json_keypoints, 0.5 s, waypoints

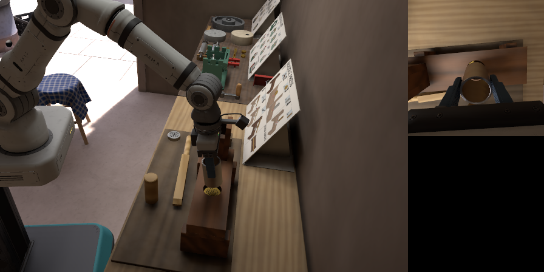R 638 -255 220, 16 -5 -99, -24 -97 1, 50. Base. Camera 507 -912 812, 12 80 -59, 99 -10 7
{"arm": {"points": [618.7, -248.6, 338.7, 646.5, -220.9, 220.0, 629.5, -289.0, 220.9]}, "base": [0.0, 0.0, 0.000]}

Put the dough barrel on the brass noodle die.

{"arm": {"points": [618.6, -250.2, 314.5, 646.0, -226.8, 196.1, 631.3, -285.2, 196.5]}}
